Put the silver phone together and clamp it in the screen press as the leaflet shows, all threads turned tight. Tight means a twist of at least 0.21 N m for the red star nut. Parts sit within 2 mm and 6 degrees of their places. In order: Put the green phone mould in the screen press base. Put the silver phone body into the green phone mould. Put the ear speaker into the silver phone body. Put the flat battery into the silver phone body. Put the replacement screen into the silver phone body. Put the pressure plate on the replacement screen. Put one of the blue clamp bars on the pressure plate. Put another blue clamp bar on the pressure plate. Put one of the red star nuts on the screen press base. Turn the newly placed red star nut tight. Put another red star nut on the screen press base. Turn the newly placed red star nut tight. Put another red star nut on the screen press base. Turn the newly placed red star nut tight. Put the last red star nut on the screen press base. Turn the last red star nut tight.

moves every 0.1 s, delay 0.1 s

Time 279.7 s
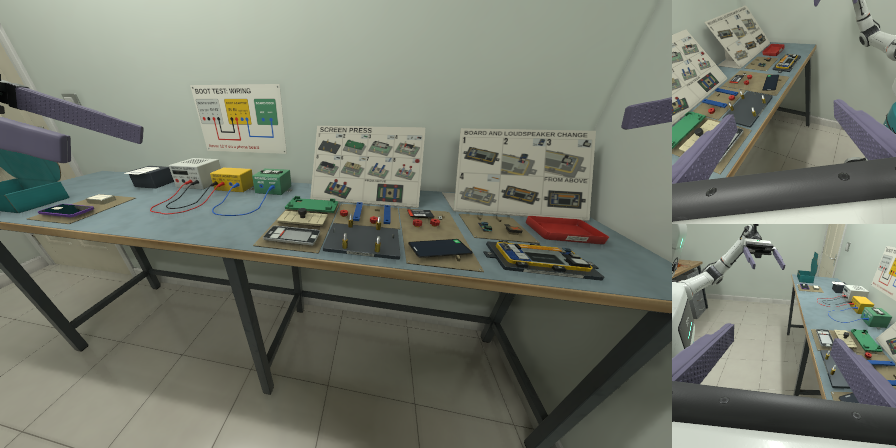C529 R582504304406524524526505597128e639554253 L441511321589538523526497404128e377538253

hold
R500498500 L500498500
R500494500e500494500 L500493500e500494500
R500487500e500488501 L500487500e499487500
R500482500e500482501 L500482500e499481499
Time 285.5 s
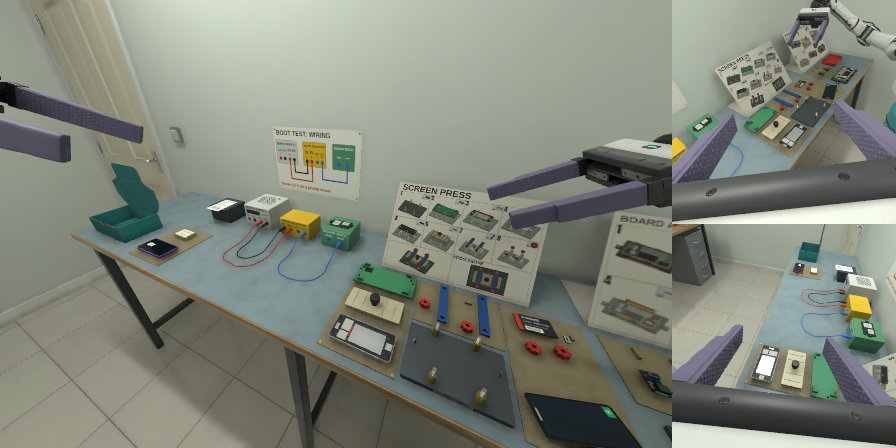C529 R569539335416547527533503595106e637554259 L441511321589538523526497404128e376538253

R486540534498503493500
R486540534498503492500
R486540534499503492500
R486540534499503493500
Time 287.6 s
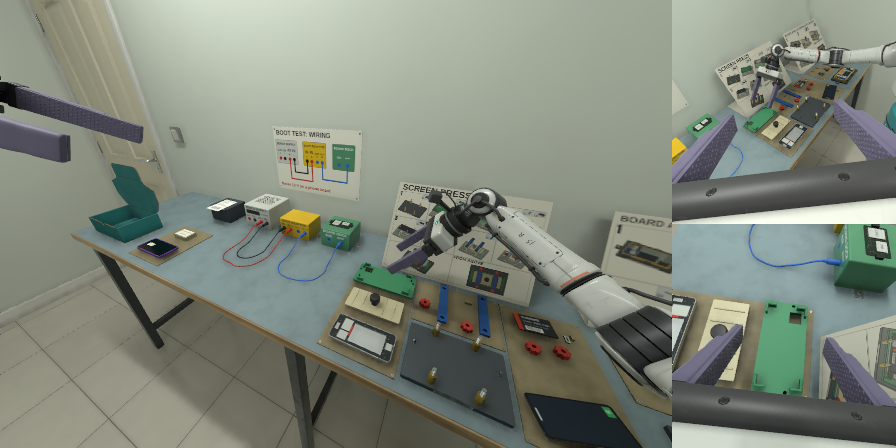C529 R548602384442576529544500590106e605569294 L441511321589538523526497404128e376538253

R484536510500500500495
R488533507
R493526504
R498517502
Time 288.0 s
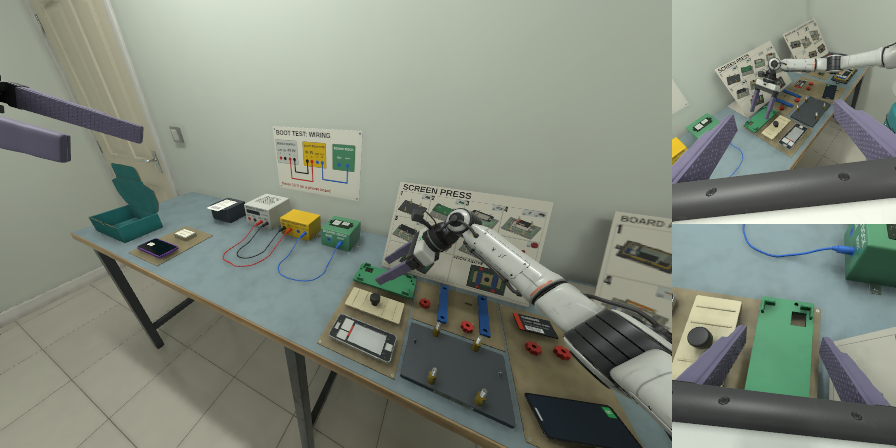C529 R542617388442576528544501590096e598573296 L441511321589538523526497404128e377538252

R500510501
R500505500
R500503500500500500497
R500501500
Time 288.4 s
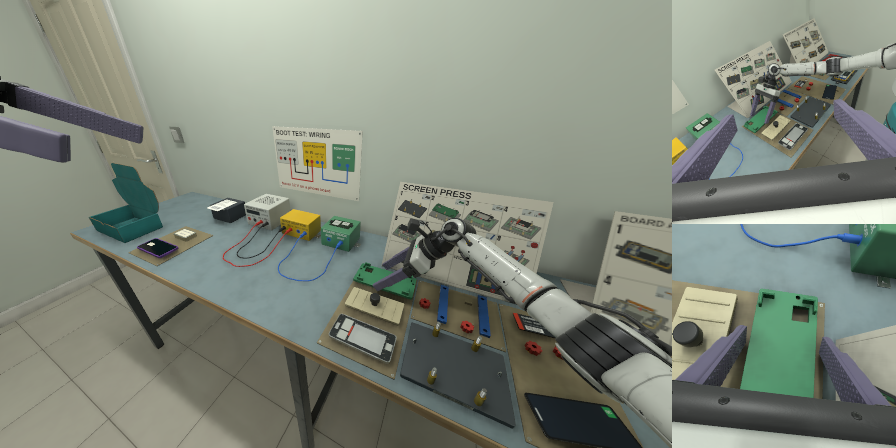C529 R541623388442576528544500590096e596575296 L441511321589538523526497404128e376538252

hold
R500499500501500500495
hold
R500500500500500500495
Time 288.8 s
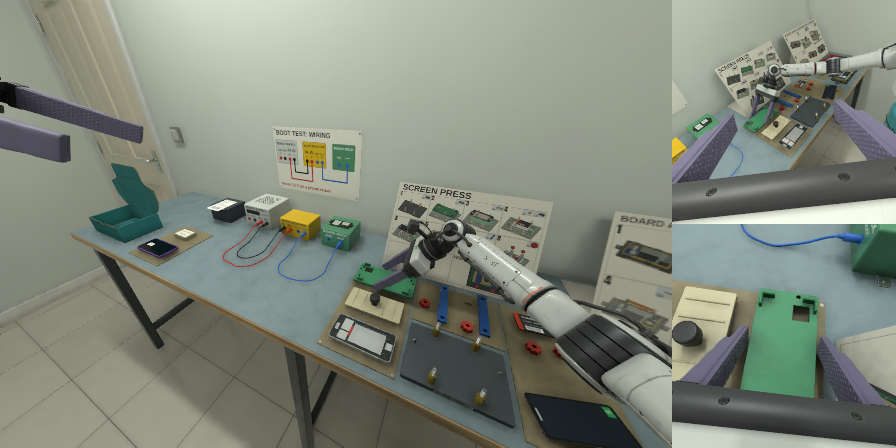C529 R541623388442576529544500590091e597575296 L441511321589538523526497404128e377538252

hold
R500500500500500500495
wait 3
R500487499500500500504
R499476495
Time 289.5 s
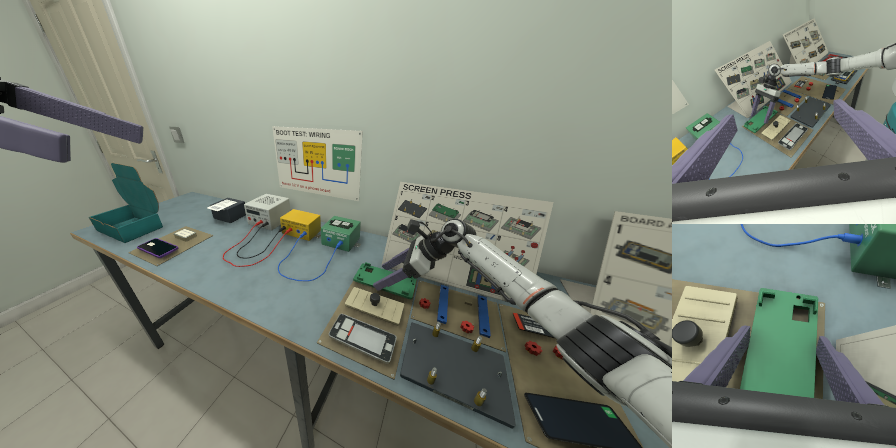C529 R541623388442576529544500590088e597576296 L441511321589538523526497404128e377538252

R497475485
R494483475
R495491478
R497496487
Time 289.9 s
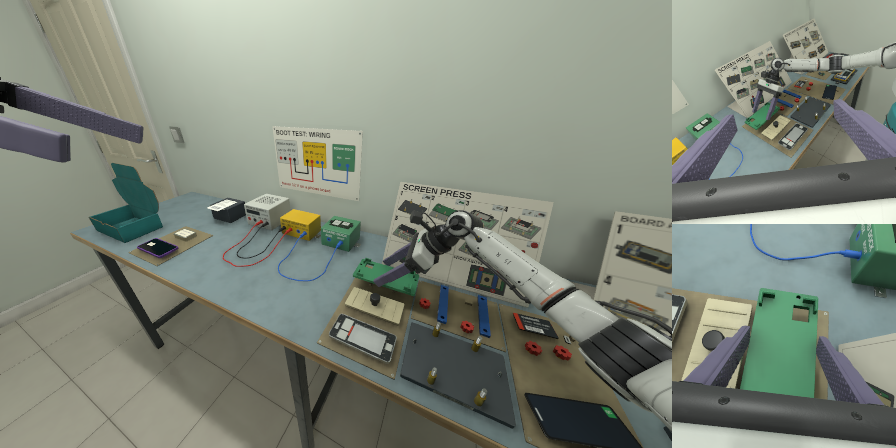C529 R540614382442576529544499590087e603575292 L441511321589538523526497404128e377538252

R498499494
hold
hold
hold
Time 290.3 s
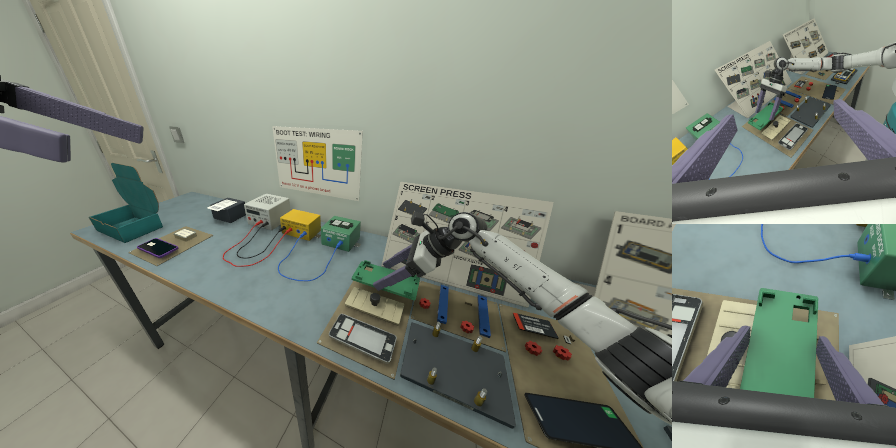C529 R539613378442576529544500590087e606575290 L441511321589538523526497404128e377538252

B499500496
B499500486
B500500473
R502500500 L502500501 B501500459
B500500447
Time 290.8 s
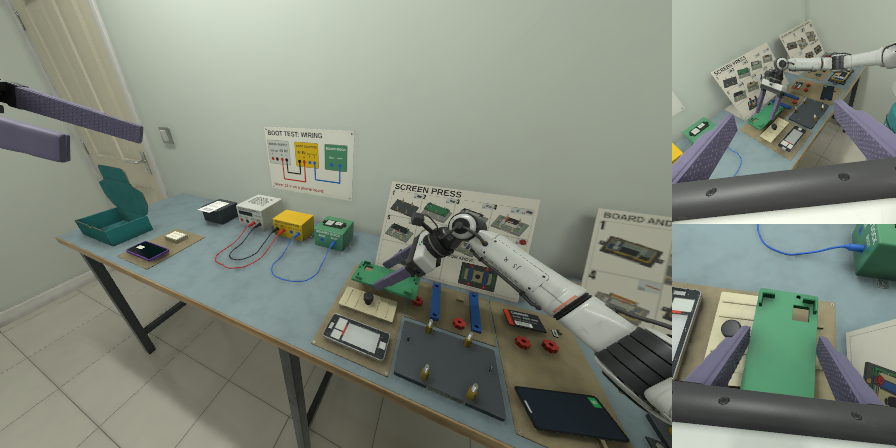C529 R539613378442576529544500590087e606575291 L441511321589538523526497404128e377538253

R502500500 B500500438
B500500432
L501500500 B500500429
B500500429
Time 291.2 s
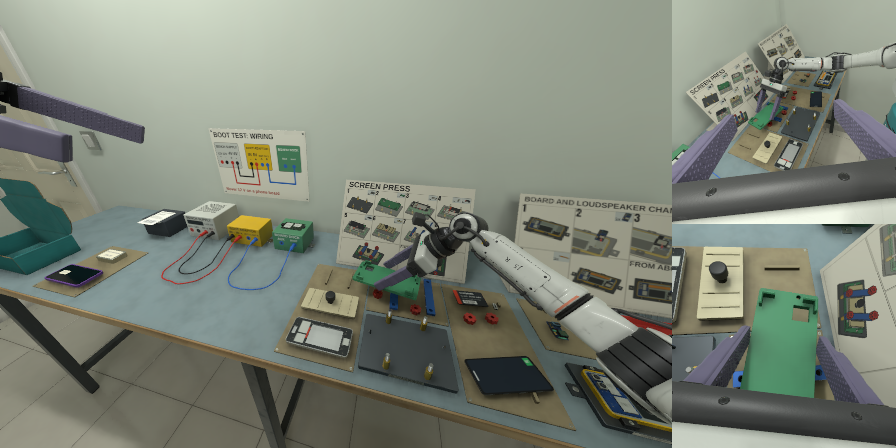C529 R539613378442576529544500590087e608575288 L441511321589538523526497404128e378538256

B500500433
B500500440
B500500449
B500500461
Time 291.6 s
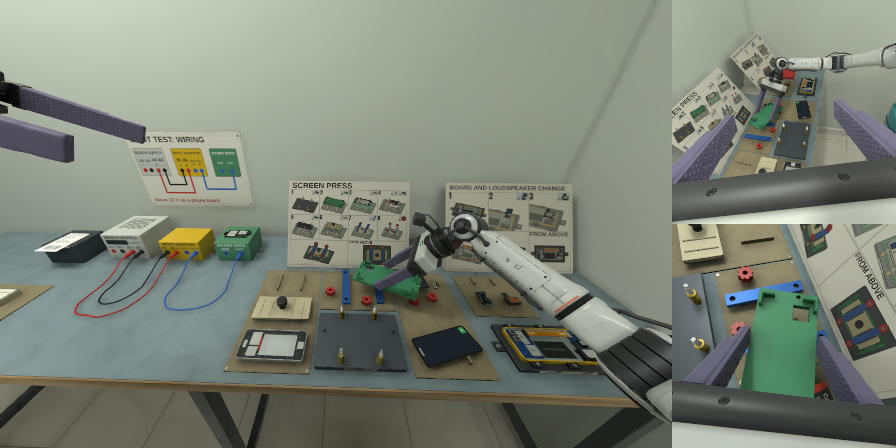C529 R539613378442576529544500590087e606575290 L442511321589538523526497403128e377538253

L498500499 B500500474
R499499500 B500500488
R498499500 L498500499
hold
